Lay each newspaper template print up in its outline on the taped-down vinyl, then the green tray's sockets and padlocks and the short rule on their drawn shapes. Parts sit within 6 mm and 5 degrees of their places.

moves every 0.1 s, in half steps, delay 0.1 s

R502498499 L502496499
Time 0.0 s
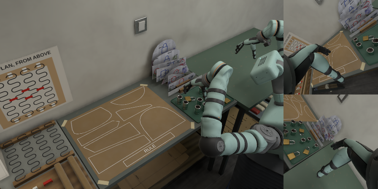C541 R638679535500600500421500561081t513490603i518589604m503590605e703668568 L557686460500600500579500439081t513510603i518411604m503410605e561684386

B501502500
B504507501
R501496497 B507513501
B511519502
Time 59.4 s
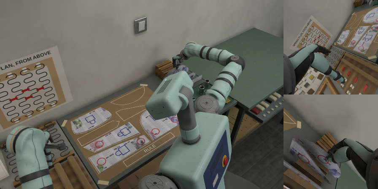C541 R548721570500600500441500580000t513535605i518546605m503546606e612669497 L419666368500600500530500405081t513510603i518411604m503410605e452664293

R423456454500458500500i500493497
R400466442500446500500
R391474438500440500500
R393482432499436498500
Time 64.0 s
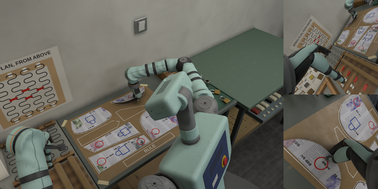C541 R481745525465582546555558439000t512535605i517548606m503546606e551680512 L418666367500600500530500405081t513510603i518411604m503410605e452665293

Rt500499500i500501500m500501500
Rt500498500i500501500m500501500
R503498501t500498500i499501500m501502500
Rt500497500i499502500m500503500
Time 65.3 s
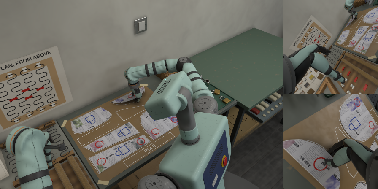C541 R481745525466582546555557439015t512526604i518554605m503553606e551680512 L418666367500600500530500405081t513510603i518411604m503410605e452665293

hold
hold
hold
R504498500
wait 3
R508490491496500498500t500498500i500501500m500502499
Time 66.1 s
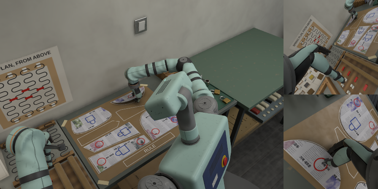C541 R481745525466582546555557439015t512526604i518553605m503553606e552680513 L418666367500600500530500405081t513510603i518411604m503410605e452665293

R516478484494500494500
R519452480493500492500
R518430483491506492500
R516434496491532496500
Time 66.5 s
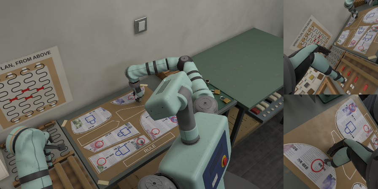C541 R484738522469585543557552436018t512524604i518554605m503555605e553675512 L418666367500600500530500405081t513510603i518411604m503410605e452665293

R512448509492556498500
R510458517495566498500e492476493
R510462517495568498500e494476494
R510462517494568501500
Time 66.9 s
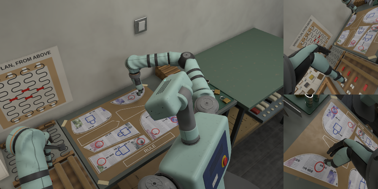C541 R487729524487588546531548418018t512524604i518554605m503555605e554671511 L418666367500600500530500405081t513510603i518411604m503410605e452664293

R510464517494568501500
R513464518495568503500
R513464518497568502500
R511464519495568503500
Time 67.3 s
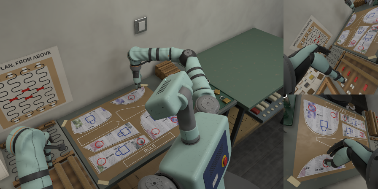C541 R490720528513590542479543412018t512524604i518554605m503555605e556666510 L418666367500600500530500405081t513510603i518411604m503410605e452664292

R511464519496568505500
R516466521497568506500e521484497
R522468522497568506500e529486498
R531474522495566507500e538490499
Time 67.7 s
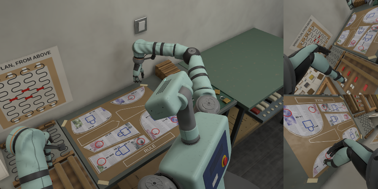C541 R492714532527592529440540430018t512524604i518554605m503555605e560664510 L418666367500600500530500405081t513510603i518411604m503410605e452664293

R539478524494568510500
R546484524495568512500
R554490527496566514500
R563494526498566517500
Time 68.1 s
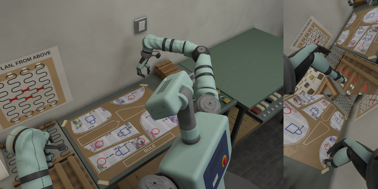C541 R502710537530595508408531475018t512524604i518554605m503555605e577663509 L418666367500600500530500405081t513510603i518411604m503410605e452664292

R569498528501566518500
R570498527501566518500
R572498526503566517500
R572500526504568516500
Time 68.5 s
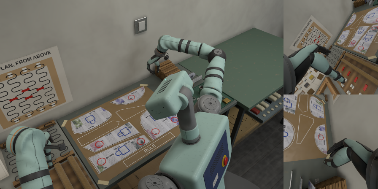C541 R514710543519598497404519518018t512524604i518554605m503555605e593666506 L419666367500600500530500405081t513510603i518411604m503410605e452664292

R572502526506566515500
R577506530511566515500e563530469
R581514533511562512500
R576528537509544508500
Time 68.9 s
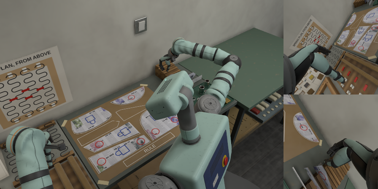C541 R533711550503600497428504569018t512524604i518554605m503555605e613673497 L418666367500600500530500405081t513510603i518411604m503410605e452664293

R568538539505524504500
R554536534503510501500
R539530524
R524518514
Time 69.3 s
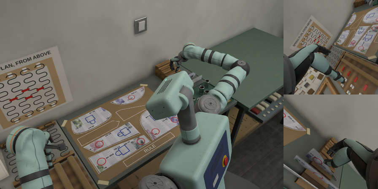C541 R546720558500600500441500581018t512524604i518554605m503555605e618675493 L419666367500600500530500405081t513510603i518411604m503410605e452664293

R513508506
R506502503
hold
hold
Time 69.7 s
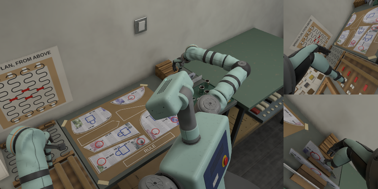C541 R548722560500600500441500580018t512524604i518554605m503555605e618675493 L419666367500600500530500405081t513510603i518411604m503410605e452664293

R501496497
hold
R501496497
R500496496
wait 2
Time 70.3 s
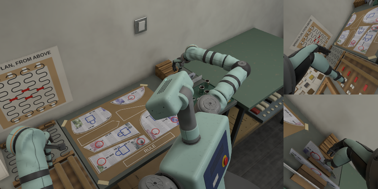C541 R548722560500600500441500580018t512524604i518554605m503555605e618675493 L419666367500600500530500405081t513510603i518411604m503410605e452664293

R502496499
hold
R501506497t501505500i500495500m500496500
R501526497
R499534498i500494500m500496500
R499530498t500504500i500494500m500496500e494504506
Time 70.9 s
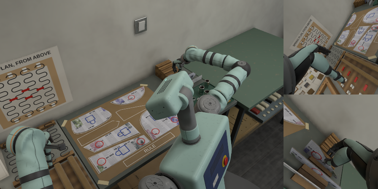C541 R548725560500600500441500580012t513527604i518551606m503552605e618675493 L419666367500600500530500405081t513510603i518411604m503410605e452664293

R501518497i500494500m500496500e496506505
Rt500504500i500494499m500496500
Rt500504500m500496500
Rt500499500i500499500m500496500
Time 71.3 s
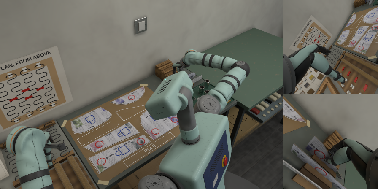C541 R548730560500600500441500580003t513531604i518545606m503548605e618676493 L418666368500600500530500405081t513510603i518411604m503410605e452664293

Rm500495500
Rt500504499i499497499m501500500
Rt501509498i499494498m500500499
R501484497t501512496i499492497m500499498
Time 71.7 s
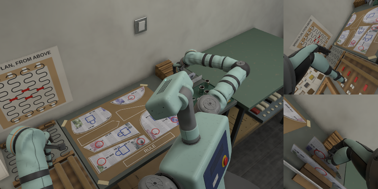C541 R548730560500600500441500580001t513531604i518544606m503544606e618676493 L418666367500600500530500405081t513510603i518411604m503410605e452664293

R501460497m500497498
R478450485497500499500i499491496
R438460464496500498500
R409474448495500496500i499492497
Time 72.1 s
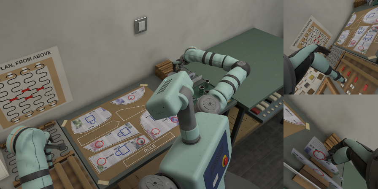C541 R544722557500600499441501581000t513533604i518543605m503545605e615674495 L419665367500600500530500405081t513510603i518411604m503410605e452664293

R395486440495500496500
R390494436495500496500
R390494436494500497500
R390494436494500497500
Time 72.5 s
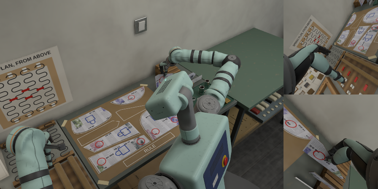C541 R524721546504600496441505581000t513533604i518543606m503545605e605670501 L418666367500600500530500405081t513510603i518411604m503410605e452664293

R390494436494500497500e399472532
R394500431490500494500e390472525
R403506422481498488500e385474517
R417520414469498478500
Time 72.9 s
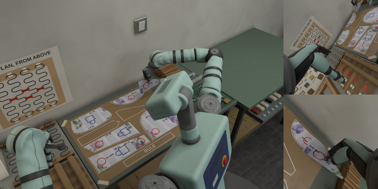C541 R496721529509599488442515580000t513533604i518543606m503545605e577663509 L418666367500600500530500405081t513510603i518411604m503410605e452664293

R429532407458500471500
R437540409454500468500
R441540421457500469500
R452538440466500476500
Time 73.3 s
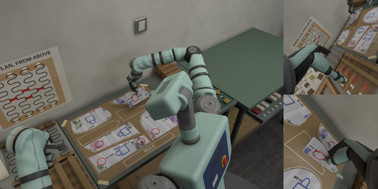C541 R483727511528588462448547571000t513533604i518543606m503545605e557662509 L418666367500600500530500405081t513510603i518411604m503410605e452664293

R470536459478500485500
R485530478487500494500
R498520492495500498500
R503512498
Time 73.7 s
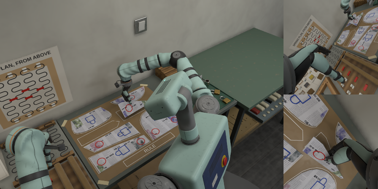C541 R475736501540574446456567560000t513533604i518543606m503545605e541668507 L418666367500600500530500405081t513510603i518411604m503410605e452664292

hold
hold
hold
R502498499
hold
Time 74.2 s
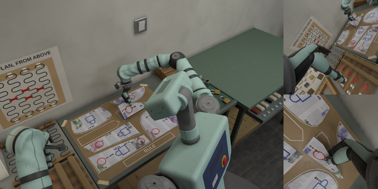C541 R475737501540575446456567560000t513533604i518543606m503545605e541668507 L418666367500600500530500405081t513510603i518411604m503410605e452664292

R504498502
R504498502
hold
hold
R500508504501508497500
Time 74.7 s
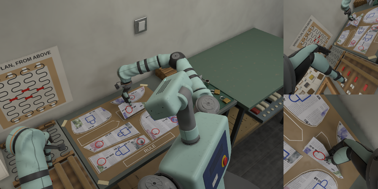C541 R475738501540575446456567560000t513533604i518543606m503545605e541668507 L418666367500600500530500405081t513510603i518411604m503410605e452664292

R497520511504514495500
R492526514511510503500
R492528514515504510500t501510497m500498500
R494522510513500511500
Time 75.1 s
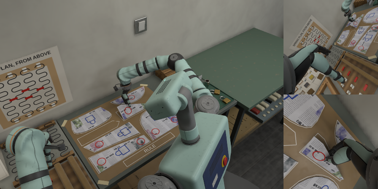C541 R473743504536578448460563566000t513533604i518543606m503545605e539670507 L418666367500600500530500405081t513510603i518411604m503410605e452664293

R498514505509500508500
hold
hold
hold
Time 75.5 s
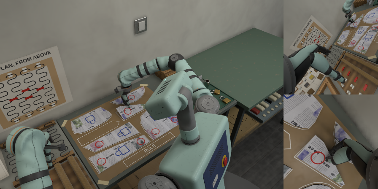C541 R472745505532582452457558570000t512532604i518544606m503545606e540671507 L418666367500600500530500405081t513510603i518411604m503410605e452664292

R502498499
hold
hold
hold
Rt501507498i500494498m500499499
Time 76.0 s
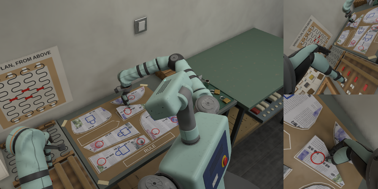C541 R472745505532582452457558570000t512532604i518544606m503545606e540671507 L418666367500600500530500405081t513510603i518411604m503410605e452664293

Rt500501500i500499500m500499500
Rt500499500i500501500m500501500
Rt500499500i499501499m500502500
Rt500498500i500502500m500503500
Rt500498500i500502500m500503500
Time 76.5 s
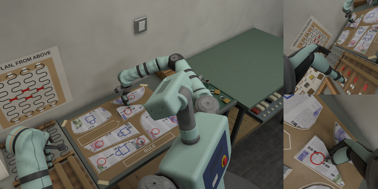C541 R472746505532582452457558570004t512530605i518546606m503546606e540671507 L418666367500600500530500405081t513510603i518411604m503410605e452664293

R503496501t500493499i500508499m500506499
Rt500495500i500506499
Rt500498500i500504499
Rm500501500
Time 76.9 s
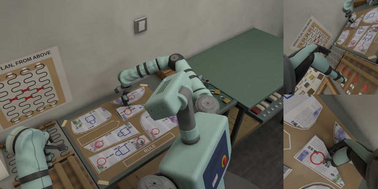C541 R472746505532582452457558570014t512526604i518552605m503552605e540671507 L418666367500600500530500405081t513510603i518411604m503410605e452664292

hold
hold
R498492508504500502500t500498500i500501500m500502500
R491480517507500505500
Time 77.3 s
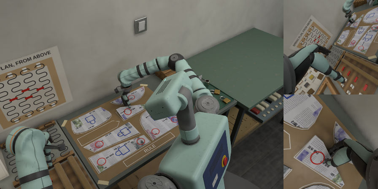C541 R472745505532582452457557570015t512526605i518553605m503553605e540671507 L418666367500600500530500405081t513510603i518411604m503410605e452664292

R491454521510500506500
R501430522511500507500
R545430530512498509500
R591444538515496510500
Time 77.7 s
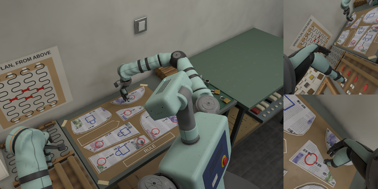C541 R474733512527588460453548575018t512524605i518554605m503555605e547665508 L418666367500600500530500405081t513510603i518411604m503410605e452664293

R612454544515494510500
R617458544512494509500
R615462545512496509500
R615464545515496510500
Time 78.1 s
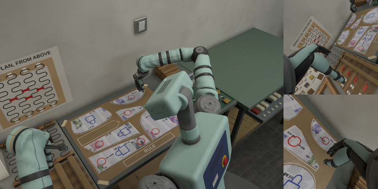C541 R498724522520594471447535577018t512524605i518554605m503555605e577664509 L419666367500600500530500405081t513510603i518411604m503410605e452664293

R617472548516494512500
R617480553516496512500
R616490558519498512500
R612498560521498513500e600538450
